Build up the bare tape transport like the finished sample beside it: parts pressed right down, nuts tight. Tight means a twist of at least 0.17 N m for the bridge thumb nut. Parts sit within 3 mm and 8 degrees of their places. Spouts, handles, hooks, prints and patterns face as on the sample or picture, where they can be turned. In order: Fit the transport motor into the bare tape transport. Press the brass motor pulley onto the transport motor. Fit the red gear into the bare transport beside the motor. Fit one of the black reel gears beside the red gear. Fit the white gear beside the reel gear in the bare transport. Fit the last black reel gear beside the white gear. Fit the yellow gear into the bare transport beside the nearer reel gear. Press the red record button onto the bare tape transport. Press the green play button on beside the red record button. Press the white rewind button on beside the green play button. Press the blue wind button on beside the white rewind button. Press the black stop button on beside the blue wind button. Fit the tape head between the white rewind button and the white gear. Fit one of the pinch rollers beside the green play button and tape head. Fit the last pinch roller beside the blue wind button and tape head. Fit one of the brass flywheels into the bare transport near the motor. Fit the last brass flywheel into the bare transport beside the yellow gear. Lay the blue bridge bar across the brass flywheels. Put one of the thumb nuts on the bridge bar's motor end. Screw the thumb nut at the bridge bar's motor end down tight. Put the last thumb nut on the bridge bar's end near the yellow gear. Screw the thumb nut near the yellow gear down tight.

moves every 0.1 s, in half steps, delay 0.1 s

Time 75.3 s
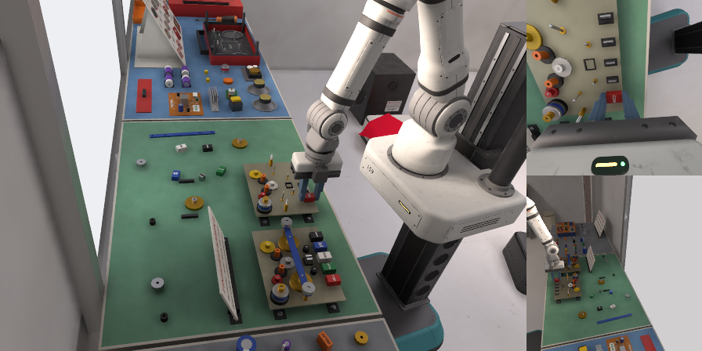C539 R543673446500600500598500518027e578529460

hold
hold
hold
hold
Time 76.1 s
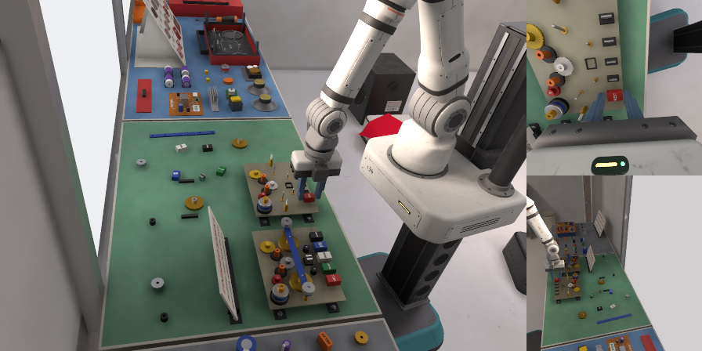C539 R542671446501600500598499518035e579529461

R473470514500528500500
R461480521501540502500
R450490526500550500500
R445496528500558500500
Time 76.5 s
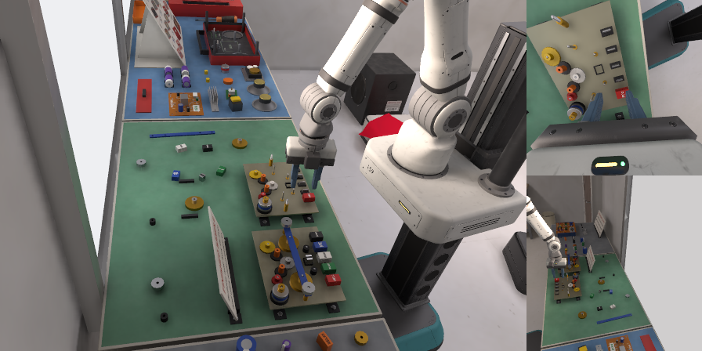C539 R537665449500600500600500498041e582527465

R441500530502562499500
R439502531503564501500
R440500533501564502500
R442500532500562500500
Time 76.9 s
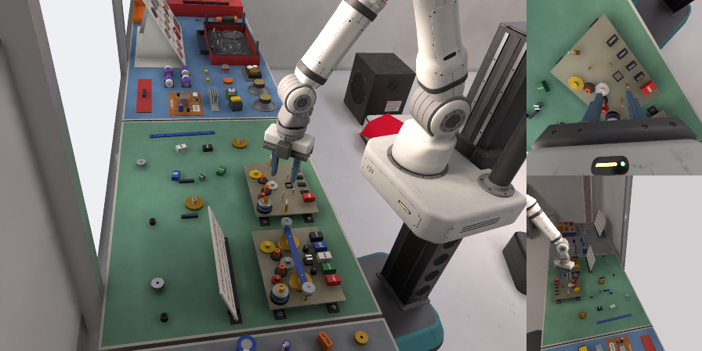C539 R524665455500600500589500454041e575529468

R441502530500562500500
R439506531501564502500
R439510531503564501500
R441512530502562499500
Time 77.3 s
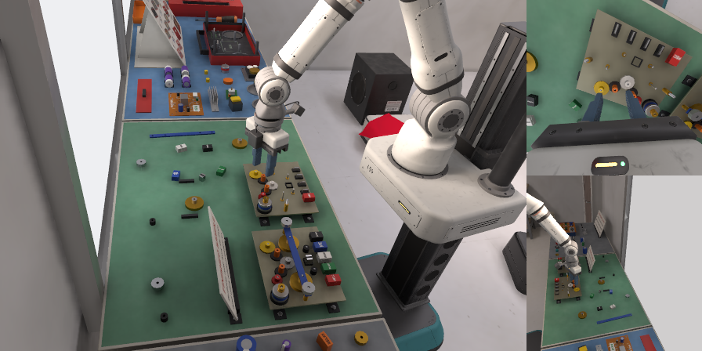C539 R511665462500600500557500418041e568533471

R441516530500562500500
R442518532501562502500
R442518532501562502500
R445516528501560502500
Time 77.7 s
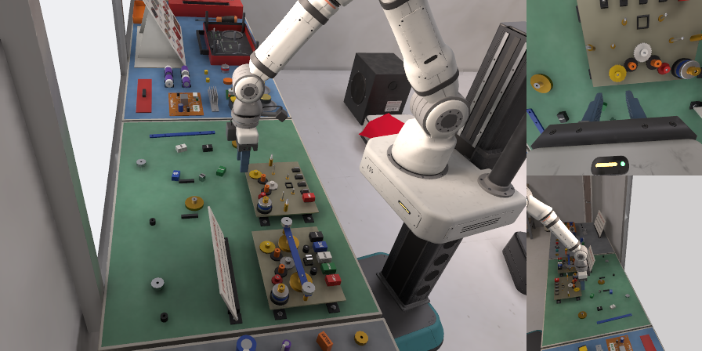C539 R498669469500600500513500401041e558539473

R452516525500550500500
R463516520500540500500
R475516513501526502500
R487512506501514502500
